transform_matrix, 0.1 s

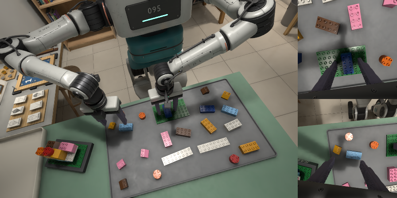R 408 -271 881, 0 0 -100, 22 97 0, 80. L 381 -35 811, 0 0 -100, 1 -100 0, 66. Base. Camera 718 -96 1470, -54 -1 -84, 21 97 -15
right matrix: -0.975 0.222 0.001 0.408 0.222 0.975 -0.002 -0.271 -0.002 -0.002 -1.000 0.881; gripper: 0.080
left matrix: 1.000 0.009 0.001 0.381 0.009 -1.000 -0.003 -0.035 0.001 0.003 -1.000 0.811; gripper: 0.066
base: 0.000 0.000 0.000

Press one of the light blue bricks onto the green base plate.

left matrix: 1.000 0.009 0.002 0.385 0.009 -1.000 -0.003 -0.027 0.002 0.003 -1.000 0.839; gripper: 0.079
